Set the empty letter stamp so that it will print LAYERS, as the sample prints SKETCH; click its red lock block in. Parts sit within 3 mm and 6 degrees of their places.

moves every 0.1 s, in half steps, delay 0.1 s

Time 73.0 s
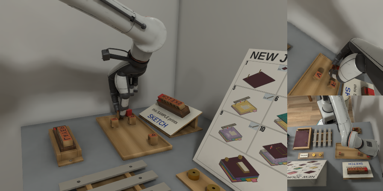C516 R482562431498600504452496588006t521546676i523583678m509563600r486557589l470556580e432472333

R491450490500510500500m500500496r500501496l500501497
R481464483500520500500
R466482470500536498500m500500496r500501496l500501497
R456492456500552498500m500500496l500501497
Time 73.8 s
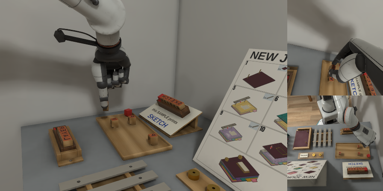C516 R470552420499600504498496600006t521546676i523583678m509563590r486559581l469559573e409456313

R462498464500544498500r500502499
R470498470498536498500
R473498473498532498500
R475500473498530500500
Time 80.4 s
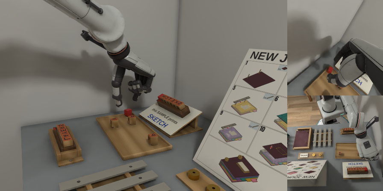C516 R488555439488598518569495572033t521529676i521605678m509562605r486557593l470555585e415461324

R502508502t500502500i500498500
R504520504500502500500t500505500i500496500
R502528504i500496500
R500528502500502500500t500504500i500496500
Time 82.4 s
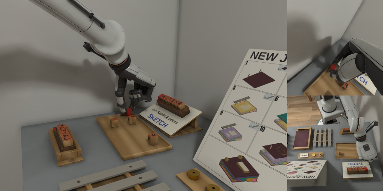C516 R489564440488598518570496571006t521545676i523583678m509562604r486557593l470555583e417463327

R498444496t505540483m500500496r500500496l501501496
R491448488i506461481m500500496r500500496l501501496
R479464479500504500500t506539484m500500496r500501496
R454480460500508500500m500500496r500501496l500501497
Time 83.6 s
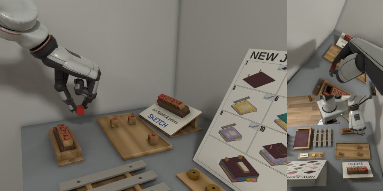C516 R451551408494597522586494551005t520547676i522583678m509564589r486560580l469559572e388452289

R447502455496510502500
R471510474
R487518489
R496518498
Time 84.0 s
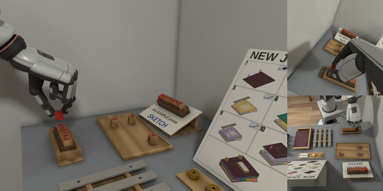C516 R441553399495598521589495546005t521547676i522583678m509564589r485561579l469559572e384454276

R498514500498500502500
hold
hold
R502500498
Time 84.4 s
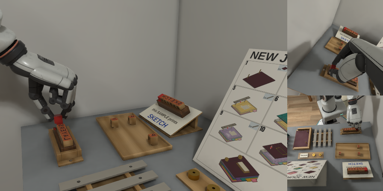C516 R441555399494598520589496546005t521547676i522583678m509564589r485561579l469559572e385454277

hold
hold
R504502496500502502500
R506506494500504506500
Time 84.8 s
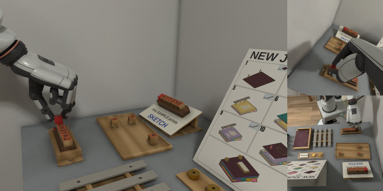C516 R441555399494598520589496546005t521547676i522583678m509564589r485561579l469559572e385454277

R508506494500504506500
R510506493502504506500
R508504492
R504504492
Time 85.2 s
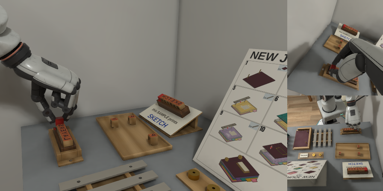C516 R443557398490597522590500543005t521547676i522583678m509564589r485561579l469559572e384454278

R502504494
R502506498
R504506502
R504504504
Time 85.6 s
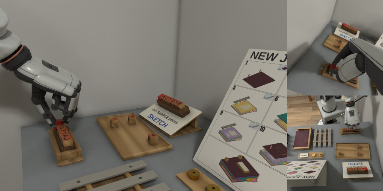C516 R443558397490597522590500543005t521547676i522583678m509564589r485561579l469559572e384454278

R504504502t508539484i508462482
R502506500
R500510500
R500510500
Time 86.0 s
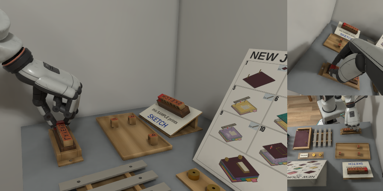C516 R443560397490597522590500543005t522547676i522583678m509564589r485561579l469559572e384453279

R500508500
hold
R502502500
hold
hold
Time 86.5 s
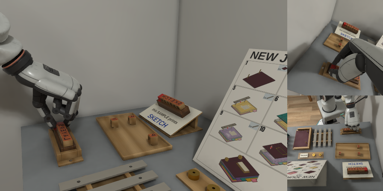C516 R443561398490597522590500543005t522546676i522582678m509564589r485561579l469559572e385453280

R502506500
R502510500
R502514500
R502520500
R502522500
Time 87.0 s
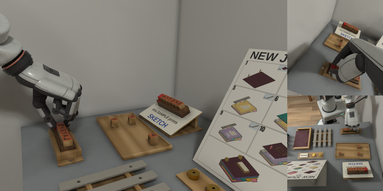C516 R443561398490597522590499543005t522546676i523582678m509564589r485561579l469559572e385453280

R502524500t504540483i507462481
hold
hold
R502524500
hold
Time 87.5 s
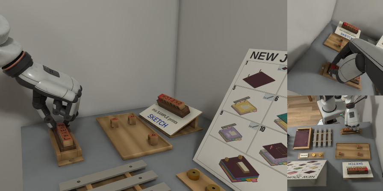C516 R443561398490597523590499543006t522546676i524581677m509564589r485561579l469559572e385453280

hold
R500518500
R500512500
R500504500
R500498500
R500494500
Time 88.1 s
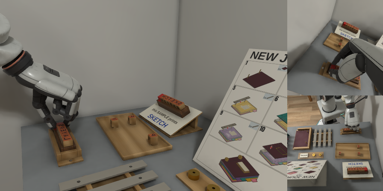C516 R443561397490597522590500543006t522546676i524582677m509564589r485561579l469559572e385453280

R502492500
R502492500
hold
hold
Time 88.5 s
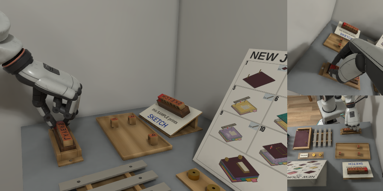C516 R443560398490597521590500543006t522546676i524582677m509564589r485561579l469559572e385453280

R500500500t503535487i505467485
R500502500t501515496i501486495
R500504500t500499500i501500500
R502506500i502501500
Rt501499500i501502500
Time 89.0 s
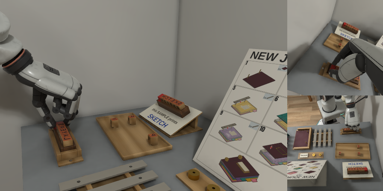C516 R443560398490597522590500543007t521545676i523582678m509564589r485561579l469559572e385453280

Rt500499500i500502500
Rt500497500i499505500m500500501r500500501l500500501
R500500498t499491500i498511500m500500503r500499502l500499502
Rt500486500i498516500m500498510r500497509l501497507
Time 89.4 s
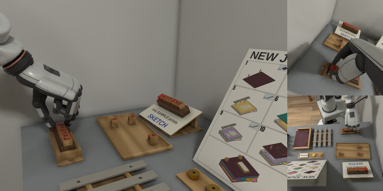C516 R443561398490597522590500543012t522541676i524586678m509564589r485561579l469559572e385453280

R500498498t500489500i498515500m500499506r500498506l501498505
R500494500m500499510r501496506l501498507
R500488500t500499500m500500508r501498505l501499506
R500472498r500498504l501498504
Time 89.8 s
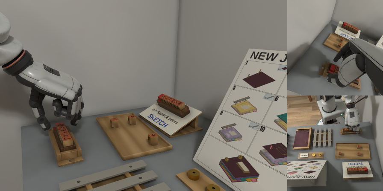C516 R443560398490597522590500543033t521528676i522603678m509562598r486558587l469556579e385453280

R500452498r500500503l501500502
R502428500m500500501r500501502l500500501
R502414500r500501502
R500406498
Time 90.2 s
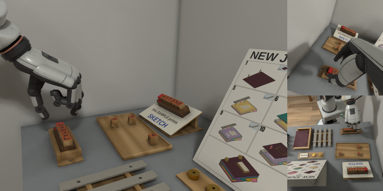C516 R443551398490597522590499543034t521528677i521605678m509562605r486556592l470555584e383454275

R500412498
R504430500498500500500
R510450499496500498500
R530470498490500495500
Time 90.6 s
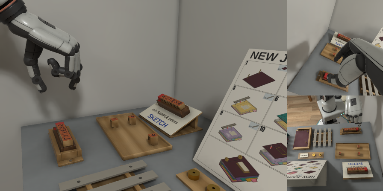C516 R444532397491597522590499543033t521528677i521605678m509562605r486557593l469555584e381456271

R552488495481500489500
R566498496477500485500
R566498494479502485500
R548498495483502487500
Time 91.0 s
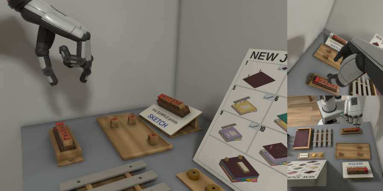C516 R453528396498599510590498543033t521528677i521605678m509562605r486557593l469555584e383454278

R528500496
R512500497496500496500
R504500498
R500498500500500498500
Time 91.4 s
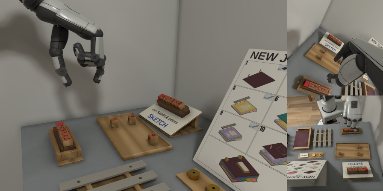C516 R461528395503600502590496543033t521528677i521605678m509562605r486557593l469555584e385453283

hold
hold
R500500498
hold
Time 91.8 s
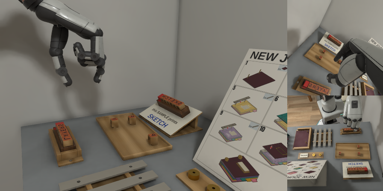C516 R461528395504600502590496543033t521528677i521605678m509562605r486557593l469555584e386453283

hold
hold
hold
hold
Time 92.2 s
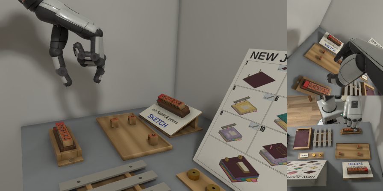C516 R461528395504600502590496543033t521528677i521605678m509562605r486557593l469555584e385453283

hold
hold
hold
hold
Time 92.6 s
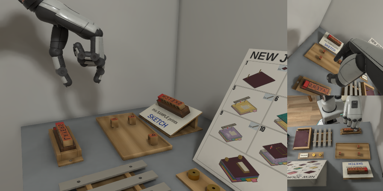C516 R461528395504600502590496543033t521528677i521605678m509562605r486557593l469555584e385453283

done
